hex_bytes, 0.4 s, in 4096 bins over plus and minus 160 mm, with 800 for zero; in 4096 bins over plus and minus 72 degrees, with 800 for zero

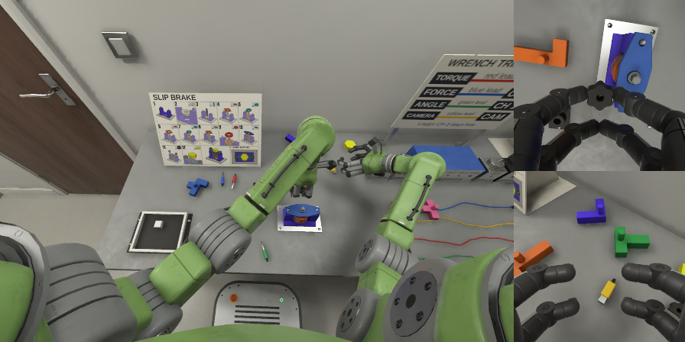R 331 644 472, -53 62 57, 74 0 68, 39, tips 19 -28 130, 18 27 130, -18 28 130, -18 -27 131. L 131 612 328, -1 100 -1, 9 -1 -100, 22, tips 19 19 146, 18 -19 146, -18 -6 143, -18 7 143. Base. Head 2 57. Camera 762, 0 84 54, 100 0 0

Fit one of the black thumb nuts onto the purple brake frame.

8087F17F8800800800AF980080080080080080080080080080080080061B9E79368027FA6CBF23800800800800800800800800800800800800800800800800800
